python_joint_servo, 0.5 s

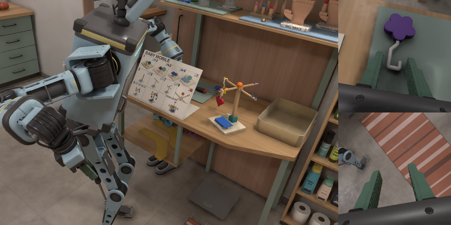R joints 118 140 -83 111 111 -94 121, 116 -609 285, 39 25 -89, 55 -83 0, 42. L joints 91 78 -124 100 -108 92 -3, 178 584 25, -63 42 -66, 55 83 0, 36. Torso joints 486. Base. Camera 368 -1223 900, -5 85 -53, 99 11 8
right.servo_j([2.054, 2.452, -1.449, 1.942, 1.931, -1.640, 2.108])
right.gripper.move(0.042)
left.servo_j([1.587, 1.369, -2.168, 1.751, -1.893, 1.614, -0.049])
left.gripper.move(0.036)
torso.move(0.486)
base.move(0.000, 0.000, 0.000)

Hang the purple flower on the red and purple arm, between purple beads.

right.servo_j([2.054, 2.452, -1.447, 1.944, 1.932, -1.640, 2.109])
left.servo_j([1.583, 1.370, -2.168, 1.746, -1.892, 1.605, -0.055])
left.gripper.move(0.019)
